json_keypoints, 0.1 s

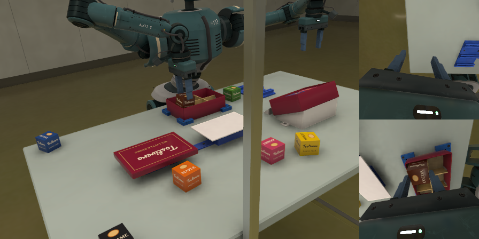R 293 -209 94, 1 3 -100, -100 0 -1, 49. L 326 399 157, 0 0 -100, -19 -98 0, 66. Base. Camera 1178 -726 469, -80 44 -42, 51 85 -8
{"right": {"points": [291.7, -212.6, 214.1, 327.4, -209.5, 94.4, 258.1, -209.5, 93.8]}, "left": {"points": [326.4, 399.5, 276.7, 318.1, 357.1, 156.8, 334.8, 441.6, 156.7]}, "base": [0.0, 0.0, 0.000]}

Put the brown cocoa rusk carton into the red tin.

{"right": {"points": [291.2, -222.1, 219.4, 326.2, -210.9, 100.1, 257.2, -211.0, 99.8]}, "left": {"points": [326.3, 399.7, 276.8, 318.1, 357.3, 156.8, 334.7, 441.8, 156.8]}, "base": [0.0, 0.1, 0.000]}
